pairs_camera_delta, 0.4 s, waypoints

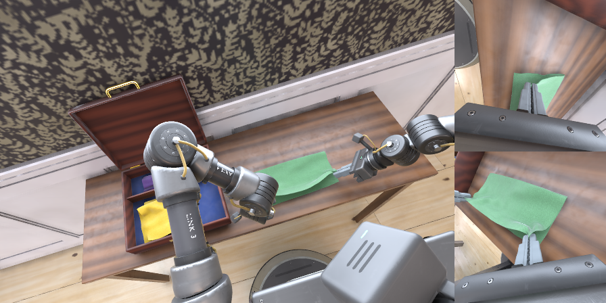R 388 77 863, -48 38 79, 52 -60 61, 2. L 125 162 857, 23 7 97, -32 -94 14, 2. Base. Camera 883, -15 -49 -86

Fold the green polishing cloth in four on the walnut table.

R: position x=+1 y=+6 z=+2 rotation rx=-0.3 ry=+0.4 rz=+0.9 grip=+1 | L: position x=+1 y=+6 z=+2 rotation rx=+0.8 ry=-0.9 rz=+0.1 grip=+1
